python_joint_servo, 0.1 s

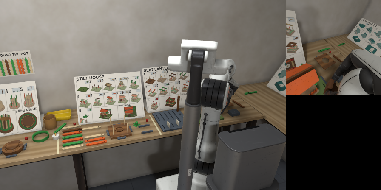R joints 40 -14 117 -15 44 19, 476 -309 177, 24 12 -96, 45 -89 0, 10, tips 21 44 176, 22 87 178, 9 64 89, -14 60 80, -31 59 73. Torso joints 312. Base. Camera -648 489 871, 85 -25 -46, -28 -96 -1
arm.servo_j([0.694, -0.251, 2.042, -0.266, 0.766, 0.335])
arm.gripper.move(0.010)
arm.move_thumb(0.021, 0.044, 0.176)
arm.move_index(0.022, 0.087, 0.178)
arm.move_middle(0.009, 0.064, 0.089)
arm.move_ring(-0.014, 0.060, 0.080)
arm.move_little(-0.031, 0.059, 0.073)
torso.move(0.312)
base.move(0.000, 0.000, 0.000)

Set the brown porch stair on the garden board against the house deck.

arm.servo_j([0.617, -0.337, 2.137, -0.514, 0.818, 0.690])
arm.gripper.move(0.000)
arm.move_thumb(0.024, 0.069, 0.168)
arm.move_index(0.026, 0.063, 0.170)
arm.move_little(-0.030, 0.059, 0.073)
